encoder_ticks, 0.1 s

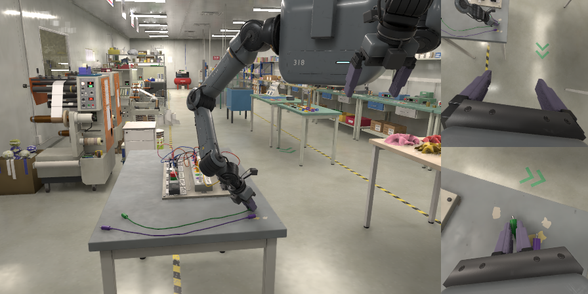R joints -2 50 -60 93 -68 -25 130, 15 -263 846, -57 17 -80, 29 96 -1, 13. L joints 129 52 -116 127 -69 50 -156, 307 182 1352, -41 -28 -87, -57 82 0, 94. Torso joints 658. Base. Camera 1130 309 1408, -81 -53 -24, -55 84 1
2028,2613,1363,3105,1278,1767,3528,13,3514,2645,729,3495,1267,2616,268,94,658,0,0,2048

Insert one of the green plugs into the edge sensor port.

1986,2688,1384,3217,1320,1722,3593,0,3513,2644,729,3495,1268,2616,269,94,659,0,0,2048
